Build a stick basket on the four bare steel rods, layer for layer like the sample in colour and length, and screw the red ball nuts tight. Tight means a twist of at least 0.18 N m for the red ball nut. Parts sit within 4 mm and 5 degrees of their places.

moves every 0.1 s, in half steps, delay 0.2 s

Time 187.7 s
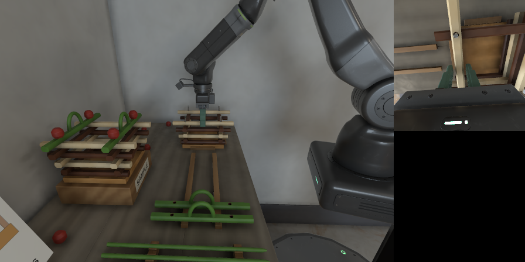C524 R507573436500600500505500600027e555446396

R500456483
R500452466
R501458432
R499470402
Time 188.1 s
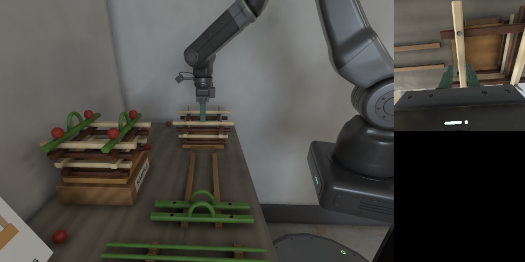C524 R506566433500600500505500600027e559443394

R498482387
R498490384
R499498383
R499504383
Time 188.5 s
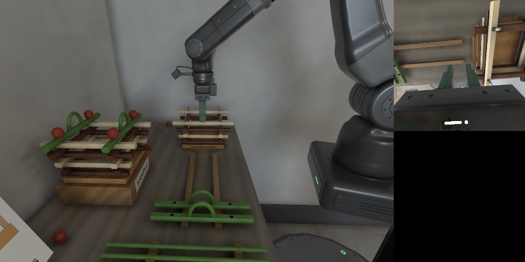C524 R506560412500600501505499600027e564437383

R499508383
R498510384
R498516384
R498520384
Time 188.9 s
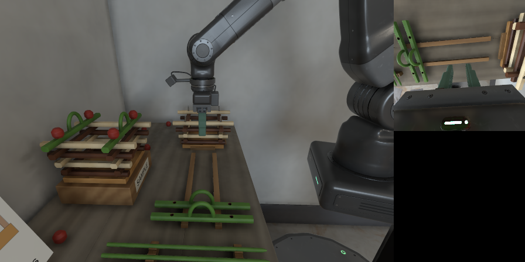C524 R505561385500600501505499600027e566435371

R498528387
R499536394
R499544411
R499550434
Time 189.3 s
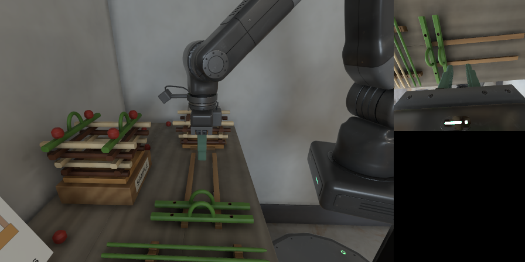C524 R504567360500600501505499600027e565437359

R499546465
R500536489
R501518501
R501504501
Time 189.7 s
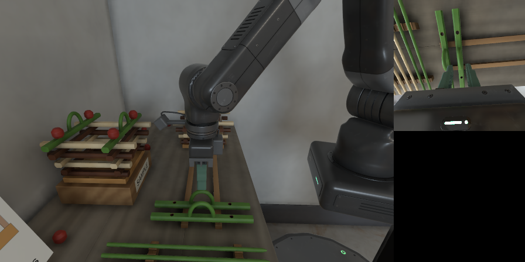C524 R504577348500600501505499600027e558442349

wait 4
R503498503
hold
R503498503
hold
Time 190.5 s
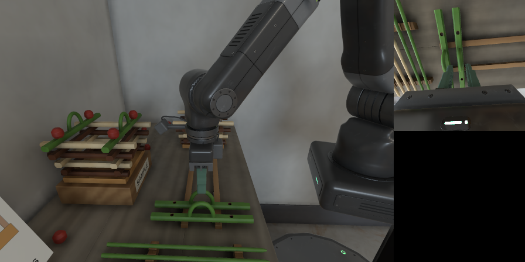C524 R504578348500600500505500600027e556443349

hold
R501510501
R500522503
R500538503
R501550501
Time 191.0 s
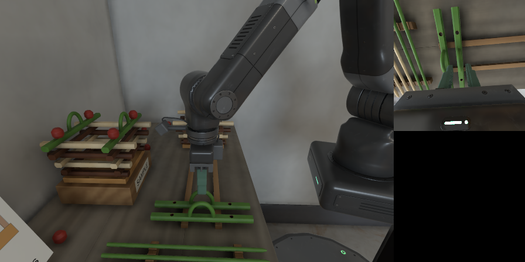C524 R504580348500600500505500600027e556444349

R501552501
R503546503
R503532503
R503520500
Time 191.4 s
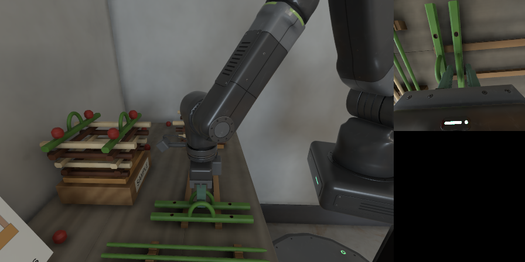C524 R504591348500600500505500600027e549450346

hold
R501500501
R501498501500500500482
hold
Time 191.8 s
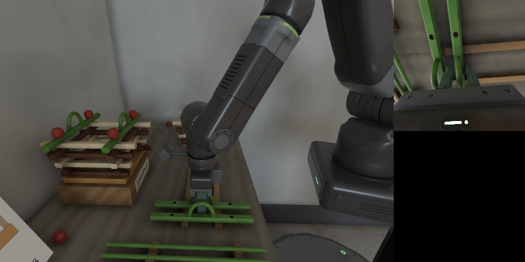C524 R504595349500600500505500600027e545453345

hold
hold
hold
hold
hold
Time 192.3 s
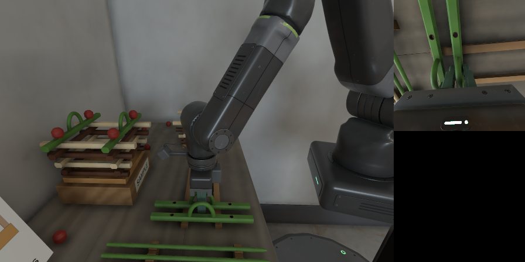C524 R504595348500600500505500600017e545453345

hold
R501482501
R504466504
R507450518500508500500
R508440537500520500500
R514438565500530500500
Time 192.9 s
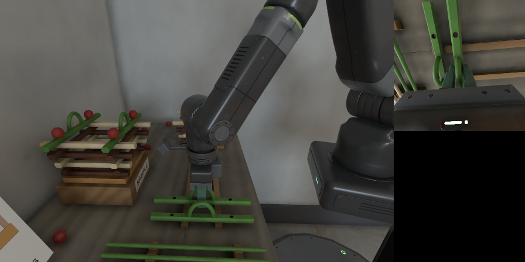C524 R504590349500600500505500600017e547451346

R519440591500540500500
R523446603500546500500
R523452606500548500500
R523456609500552500500
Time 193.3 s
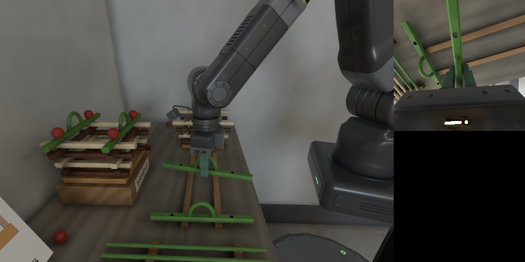C524 R507577365500600500531500595017e556442357

R523460612501554499500
R523462612503554500500
R523466612503554500500
R525468613501554499500
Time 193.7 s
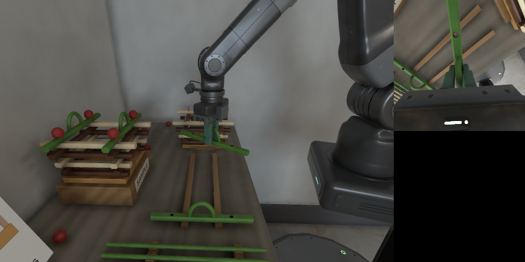C524 R512568389500600499566501575017e565436370

R523470615501554499500
R523474615501554501500
R523476615501552501500
R522480616501548499500
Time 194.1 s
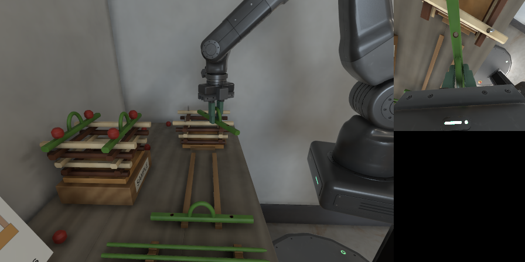C524 R518561415500600499591500542017e571434381

R523486615501546499500
R522496610501540499500
R520508598501532499500
R512518567503518500500
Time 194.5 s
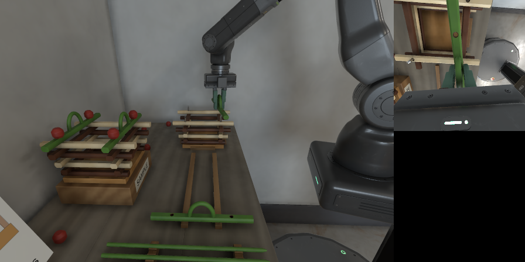C524 R523557440500600499600500507017e573435392

R505522534
R503514511
hold
hold
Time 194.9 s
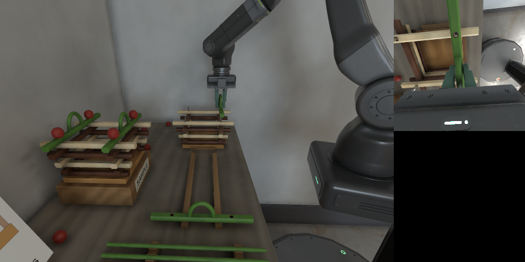C524 R525561453500600500600500495017e570439401

hold
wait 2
R501498496
hold
hold
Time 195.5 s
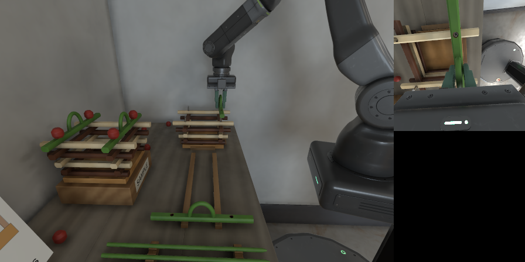C524 R525561453500600500600500496017e570439402

hold
R501508499
R501516499
R501522499
R501524499
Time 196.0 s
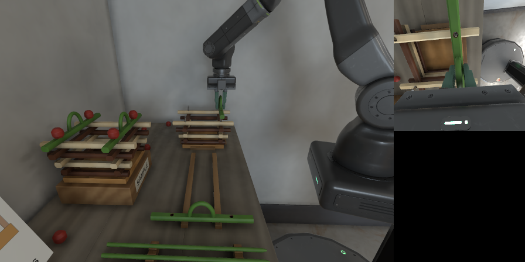C524 R525563452500600500600500496017e569439402

R501526499
R501524499
R501514499
hold
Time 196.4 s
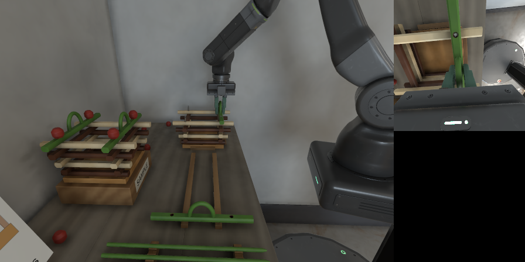C524 R525568452500600500600500496017e566441404

R501498499
hold
R501498499500500500515
R501498499500500500510
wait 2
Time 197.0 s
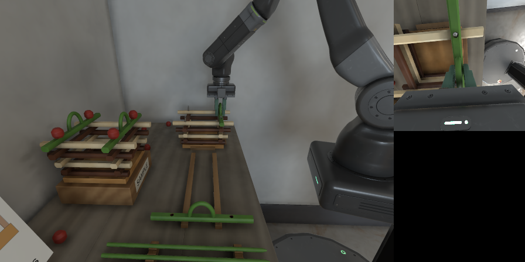C524 R525570452500600500600500496017e565442405

hold
hold
R501496499
R501484499
R501464499
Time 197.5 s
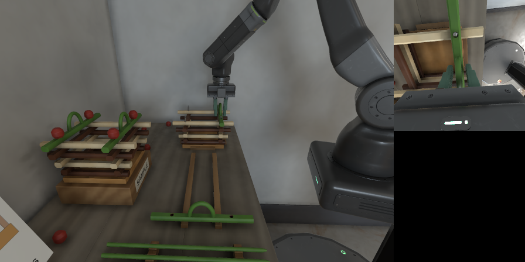C524 R525570452500600500600500496027e565442405

R501434496500496500500
R499412487500488500500
R495410460500478500500
R489420432500470500500
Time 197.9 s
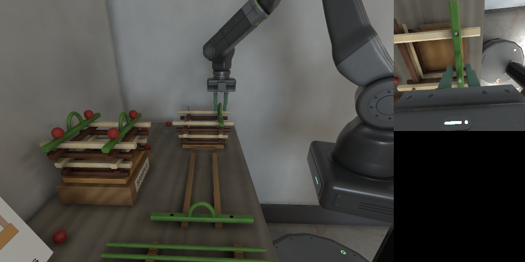C524 R525561452500600500600500497027e570439402

R485440408500466500500
R481462392499462499500
R480480385499458499500
R480492382500456500500
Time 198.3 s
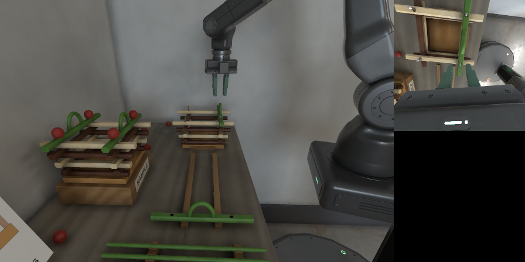C524 R523544439500600501598500518027e580431389

R480500382499456501500
R480508382497454500500
R481514384499454499500
R481520384500454500500
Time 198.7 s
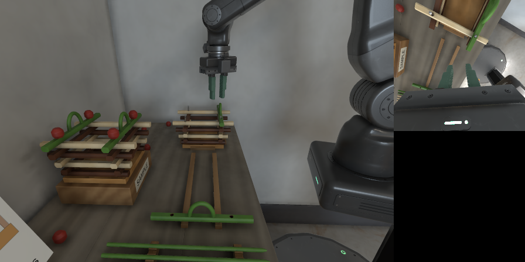C524 R518542413500600501587500549027e584428378

R480526385499454501500
R480530385497454500500
R481534387497454500500
R481538390499454501500
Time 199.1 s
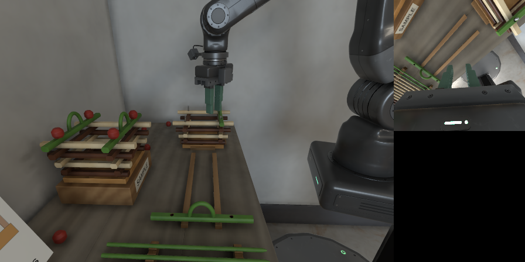C524 R513546388500600501564499576027e582428370

R480544391499456501500
R481548392499460501500
R482556397499462499500
R482564405499464499500
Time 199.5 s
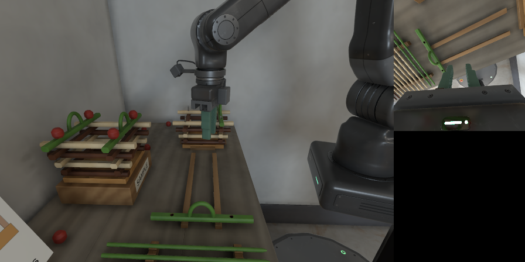C524 R508554363500600501534499594027e575431361

R485576422499472501500
R491580442499482501500
R495564469499490501500
R499544490
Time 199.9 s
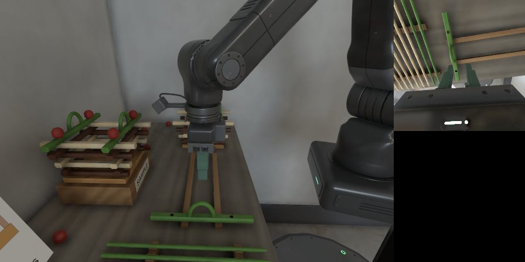C524 R504568342500600501509499600027e564439348

R501520501
R503506503
hold
hold
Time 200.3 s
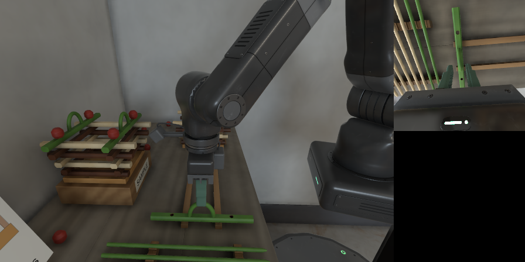C524 R503578338500600501504499600027e557444344

hold
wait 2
R501498504
hold
hold
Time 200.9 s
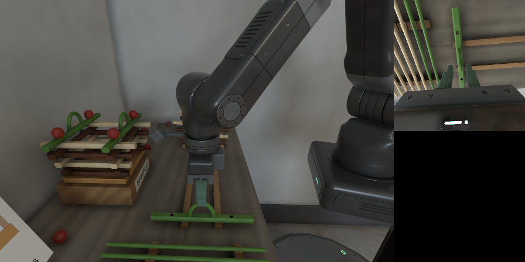C524 R503579338500600500504500600027e557444344

hold
R501508501
R501522501
R501538501
R503550503
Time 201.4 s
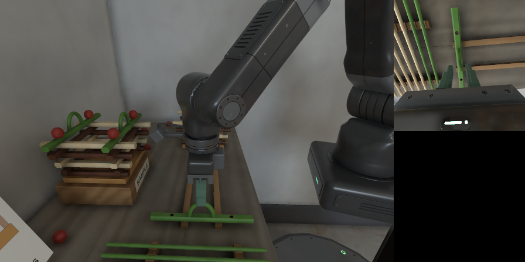C524 R503579338500600500504500600027e556445344

R503550503
R501544501
R501532501
R503520500
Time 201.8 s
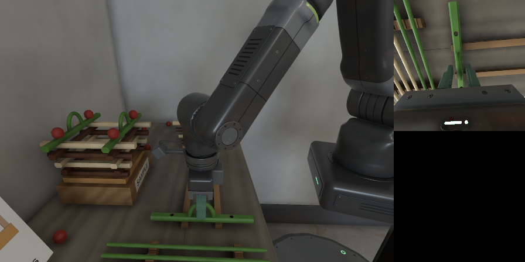C524 R503589339500600500504500600027e550451341

R503508500
hold
hold
R501500501500500500483
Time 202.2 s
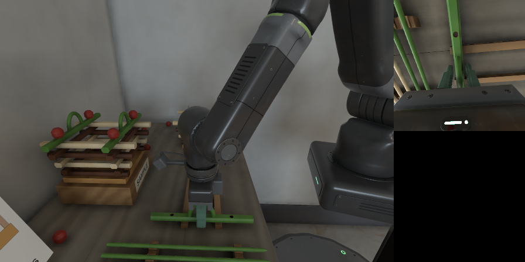C524 R503595338500600500504500600027e546454339

hold
hold
hold
hold
hold
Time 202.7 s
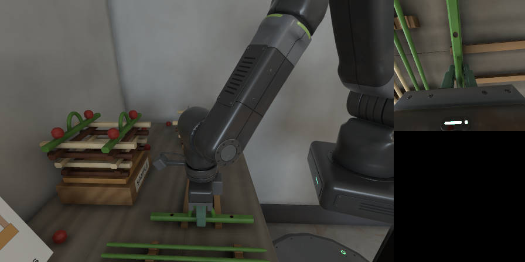C524 R503595339500600500504500600017e546454339

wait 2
R501482501
R501466504
R501452516500508500500
R498444533500516500500
R495442564500526500500
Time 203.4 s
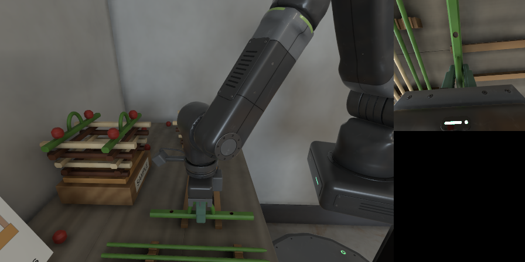C524 R503591339500600500504500600017e548452340

R491444590500534500500
R489448603500540500500
R488454607500544500500
R489458609500546500500
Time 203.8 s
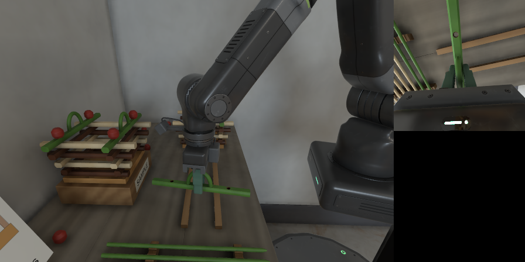C524 R502579352500600500523500597017e554444351

R488462610500546500500
R488464610503548500500
R488466610503550500500
R488468610500550500500
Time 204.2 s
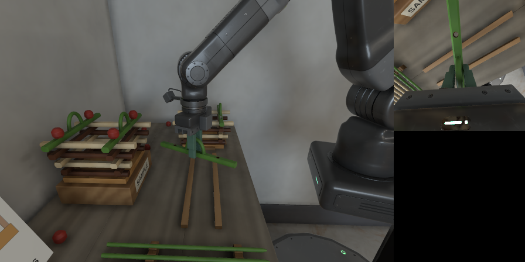C524 R499570376500600499555501583017e558440365

R488472613500550500500
R488474613503548500500
R488474613503548500500
R488476613501546501500
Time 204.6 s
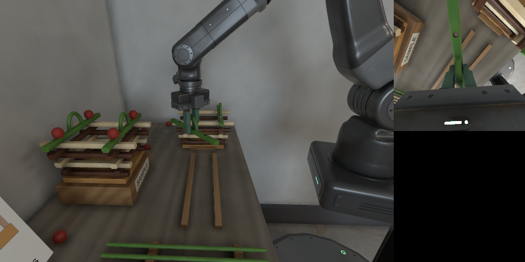C524 R496563401500600499583500556017e558440377

R488480613500544500500
R488486613500542500500
R488490613501540501500
R489498606501534501500
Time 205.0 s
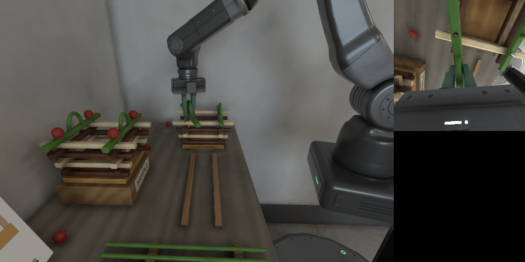C524 R493558426500600499597500523017e556443389

R491506593501526499500
R494516562501514499500
R497520531501504501500
R499512510
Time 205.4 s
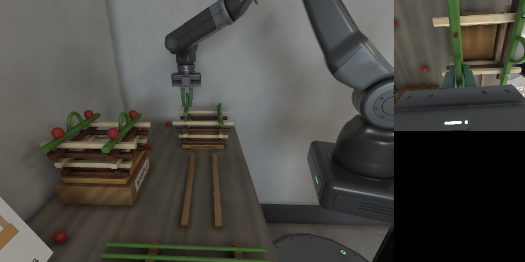C524 R491558450500600499600500497017e552450401

hold
hold
R503498497
R503500497
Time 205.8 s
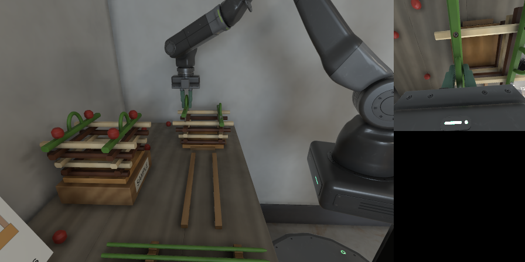C524 R490561454500600500600500495017e550452404

R501506499
R501514499
R501522499
R501524499
R501526499
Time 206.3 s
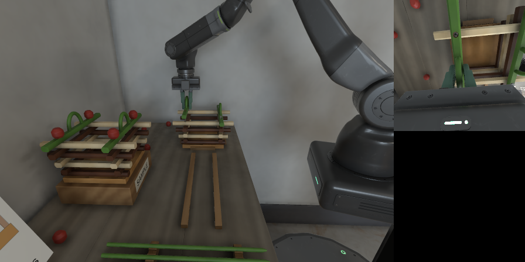C524 R490563454500600500600500495017e550453404

R501526499
R501516499
hold
hold
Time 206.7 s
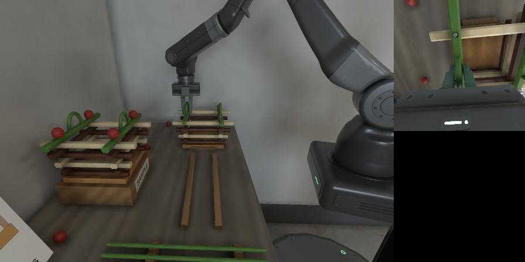C524 R490569454500600500600500495017e548456406

hold
hold
R503498497
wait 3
R503498497500500500515
R503498497500500500510
hold
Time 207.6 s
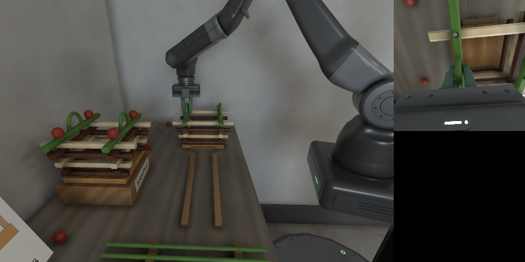C524 R490570454500600500600500495017e547456406

hold
R500488500
R500474500
R501446499500498500500
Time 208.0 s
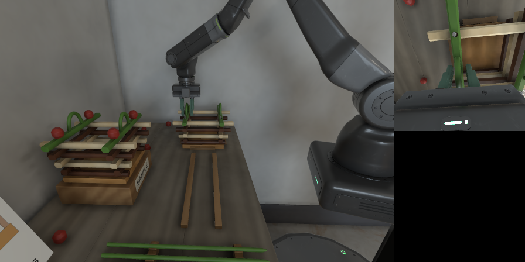C524 R491569454500600500600500495027e548456406

R500416497500492500500
R487412490500484500515
R468432479500474500500
R442466464500462500500
